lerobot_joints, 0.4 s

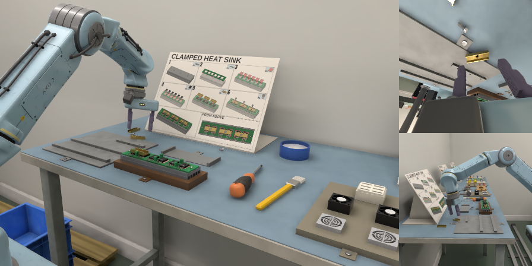R joints -2 43 17 73 -36 92 -53, 618 118 46, -21 0 -98, 69 -71 -14, 54. Torso joints 356. Base. Camera -156 -639 335, 81 52 -28, 54 -84 2
{"j1.pos": -1.8, "j2.pos": 43.2, "j3.pos": 17.3, "j4.pos": 73.1, "j5.pos": -36.3, "j6.pos": 91.9, "j7.pos": -53.3, "grip.pos": 75, "t1.pos": 356.1, "forward.pos": 0.0, "left.pos": 0.0, "turn_left.pos": 0.0}

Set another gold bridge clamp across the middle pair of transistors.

{"j1.pos": -1.6, "j2.pos": 43.8, "j3.pos": 17.4, "j4.pos": 75.7, "j5.pos": -35.1, "j6.pos": 88.0, "j7.pos": -51.3, "grip.pos": 75, "t1.pos": 356.1, "forward.pos": 0.0, "left.pos": -0.1, "turn_left.pos": 0.0}
